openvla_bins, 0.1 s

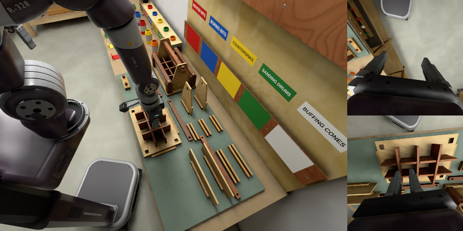R -80 25 655, 0 56 83, -48 -73 49, 24. L -614 -285 644, 0 55 83, -99 -11 7, 94. Base. Camera 679, 0 -55 -83

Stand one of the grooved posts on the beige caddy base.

123 114 136 128 113 106 81 128 128 128 128 128 128 255 128 128 128
